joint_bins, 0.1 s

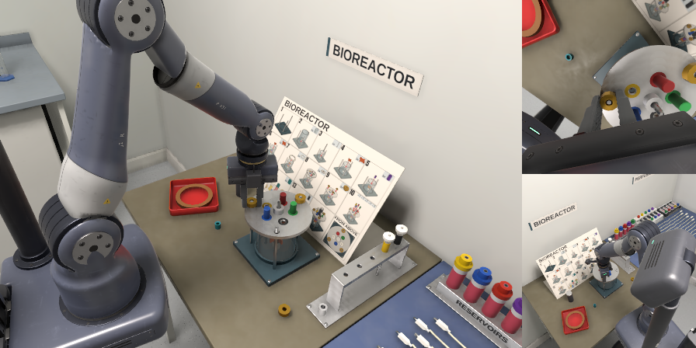R joints -13 27 105 1 48 -59, 420 85 156, 0 1 -100, 95 -31 0, 24. Torso joints 577. Base. Camera 132 -557 772, 35 72 -60, 91 -42 2

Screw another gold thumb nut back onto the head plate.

128 128 128 128 128 170 0 128 128 128 128
